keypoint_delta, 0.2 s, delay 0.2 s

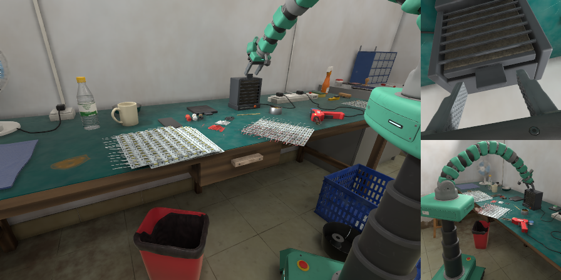R 237 104 1208, -27 81 52, -89 0 -45, 64. Camera 1067, 1 40 92, 100 -2 0

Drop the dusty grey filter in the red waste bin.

R496516510499499502499499502
